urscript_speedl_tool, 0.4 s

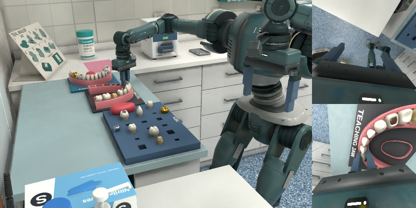R -159 472 1355, 0 100 0, -67 0 -74, 15. L 252 279 665, 0 100 0, -52 0 85, 110. Base. Camera 530, -1 40 92, 100 3 0

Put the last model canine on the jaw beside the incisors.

speedl(in_tool([0.000, 0.000, -0.005, 0.00, 0.00, 0.00]), a=5) # right
rq_move(178) # right
speedl(in_tool([0.000, 0.000, 0.000, 0.00, 0.00, 0.00]), a=5) # left
rq_move(0) # left
set_base([0.000, 0.000, 0.000])
